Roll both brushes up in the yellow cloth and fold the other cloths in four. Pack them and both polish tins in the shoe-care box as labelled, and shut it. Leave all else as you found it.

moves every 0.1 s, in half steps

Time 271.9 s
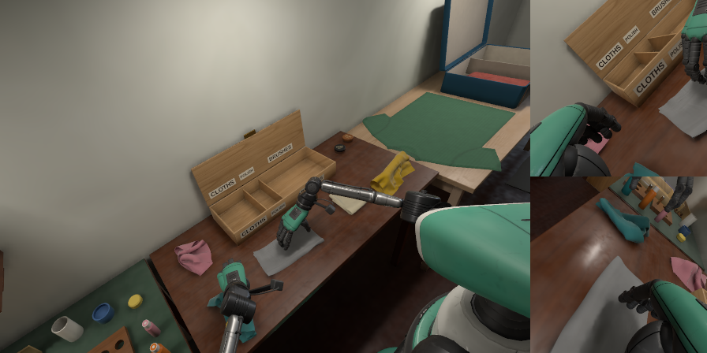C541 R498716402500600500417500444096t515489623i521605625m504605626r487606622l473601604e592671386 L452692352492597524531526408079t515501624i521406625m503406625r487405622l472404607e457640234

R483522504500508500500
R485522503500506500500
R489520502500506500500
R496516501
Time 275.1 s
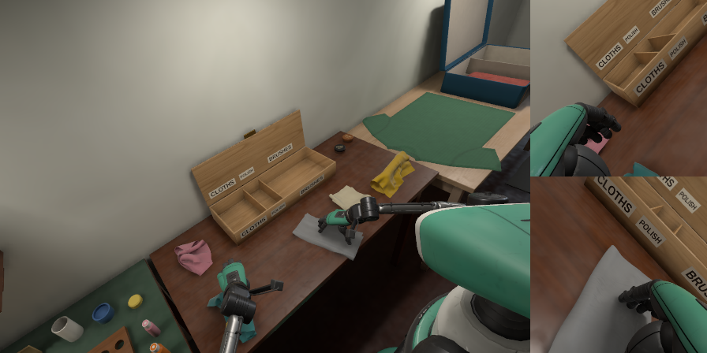C541 R535723405499600500421499562096t515489623i521605625m504606625r487606622l473601604e640675382 L452692352492597524531526408079t515501624i521406625m503406625r487405622l472404607e457640234

R538502505500530498500m500498500
R534502502498528498500
R530502503498526498500
R520502503498516498500t501500500
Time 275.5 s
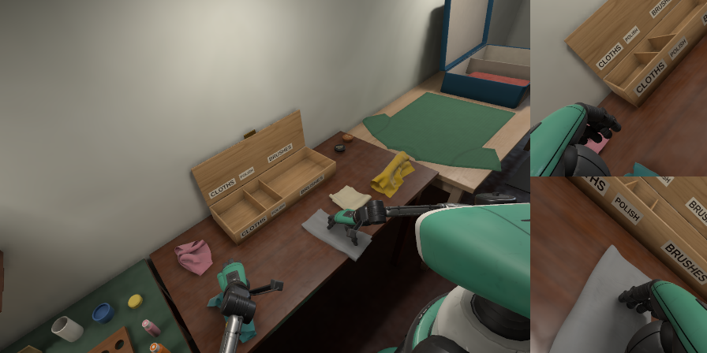C541 R542723406500600500436500576096t514489623i521605625m504605625r487606622l473601604e643675380 L452692352492597524531526408079t515501624i521406625m503406625r487405622l472404607e457640234

hold
hold
R500502500500500500500
hold
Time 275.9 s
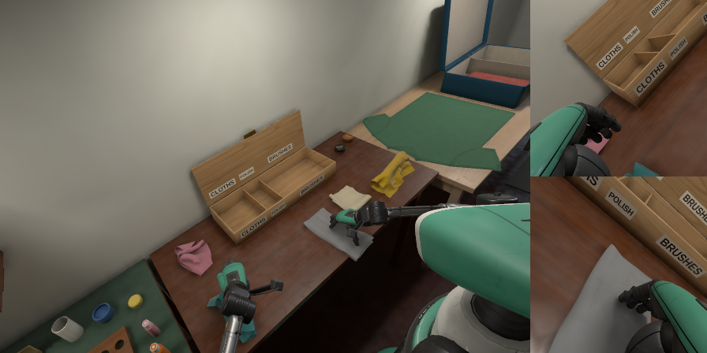C541 R543723406500600500438500578096t515488623i521605625m504605625r487606622l473601604e644675380 L452692352492597524531526408079t515501624i521406625m503406625r487405622l472404607e457640234

hold
R502490498
R503478495
R506470493m499500500
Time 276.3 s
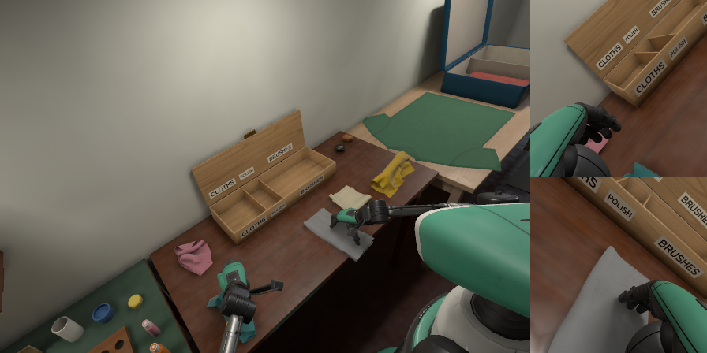C541 R544721406500600500438500578096t515489623i521605625m504604625r487606622l472601604e645674380 L452692352492597524531526408079t515501624i521406625m503406625r487405622l472404607e457640234

R509472490m500501500
R514484483502500502500
R520496474505498503500t500501500i500499500m501500500r500499500
R528502465510498509500m500499500
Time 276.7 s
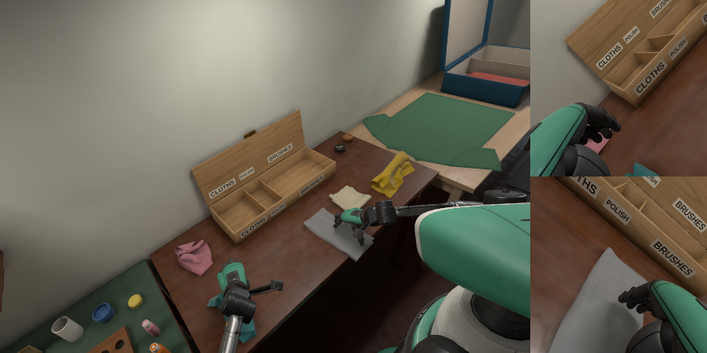C541 R547717402498600503437497578096t516489623i521603625m504605625r487605622l472602604e648672379 L452692352492597524531526408079t515501624i521406625m503406625r487405622l472404607e457640234

R535506457516496512500t500502501i500499501m500498500r500498500l500501500
R539508454519496515500
R537508453519496515500i500501500m500498500r500498500
R529510462519496517500
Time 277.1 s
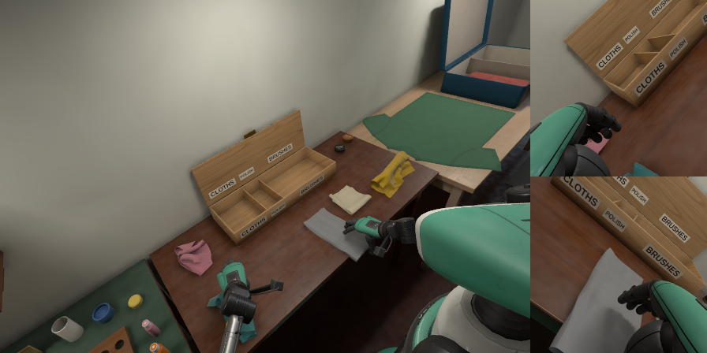C541 R554718393487598516436480575096t515491624i521603625m504603625r487603622l472602603e659664375 L452692352492597524531526408079t515501624i521406625m503406625r487405622l472404607e457640234

R521512472519494517500t500502500i500499500m499500500
R514516483520494519500m500499500r500499500l500499501
R509520490522496519500i500499500m500499500r500498500l499500500
R506528493526496522500m500498500l500498501
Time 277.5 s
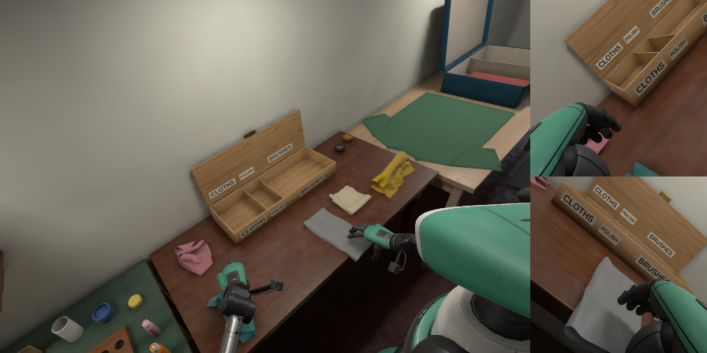C541 R556721390475593527438463569094t515493624i521601625m504602625r488602622l472602604e665661372 L452692352492597524531526408079t515501624i521406625m503406625r487405622l472404607e457640234

R501530494527496525500t500501500i500498500m500498500r500498500e507524479
R501532494525496524500r500499500
R501530496524496522500t500502501m500498500r500499500l500501500
R501526496519496517500r500499500
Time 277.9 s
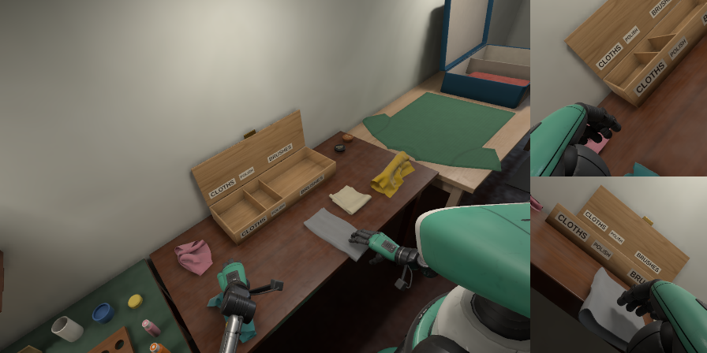C541 R556728390458580543444440558090t516494624i521599625m504600625r488600622l473599605e666666367 L452692352492597524531526408079t515501624i521406625m503406625r487405622l472404607e457640234

R501516496514498511500t499502500i500499500m500498500r500498500l499500500
R495506503t500505501i500498501m500499500
R492502508t500501500i500499500m500499500l500501500
R488498518t500501500i500498500m500499500l500499500
